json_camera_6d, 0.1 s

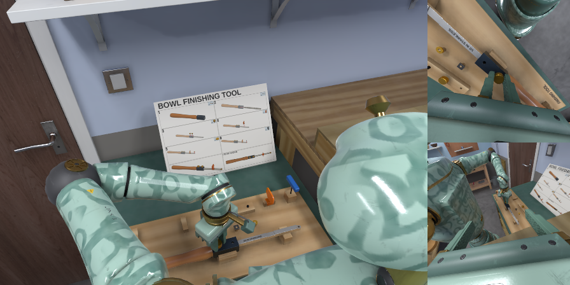R 444 30 557, -90 36 25, -6 -67 74, 110. L 12 271 796, 4 77 64, -68 49 -55, 20. Base. Camera 1664, -3 -77 -64
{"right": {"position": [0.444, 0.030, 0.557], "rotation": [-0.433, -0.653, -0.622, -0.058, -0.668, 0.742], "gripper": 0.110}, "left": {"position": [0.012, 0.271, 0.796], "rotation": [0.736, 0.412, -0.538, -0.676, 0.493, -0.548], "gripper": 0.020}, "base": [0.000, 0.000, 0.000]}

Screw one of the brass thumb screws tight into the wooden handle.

{"right": {"position": [0.444, 0.030, 0.557], "rotation": [-0.434, -0.652, -0.621, -0.058, -0.668, 0.742], "gripper": 0.110}, "left": {"position": [0.011, 0.270, 0.796], "rotation": [0.344, 0.594, -0.728, -0.938, 0.253, -0.237], "gripper": 0.000}, "base": [0.000, 0.000, 0.000]}
